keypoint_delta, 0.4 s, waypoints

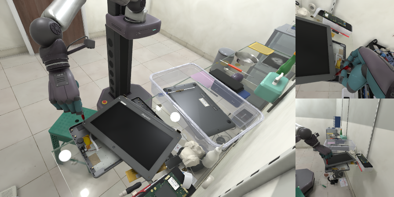R -168 409 340, 13 99 1, 37 -4 -93, 1, tips 18 35 106, 19 55 108, 7 45 63, -11 44 56, -22 42 51. Camera 503, 8 70 71, 99 -12 0

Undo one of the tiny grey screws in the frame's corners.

R501501497497500501500501513t501506497i501495497m500500500r500500500l500500500
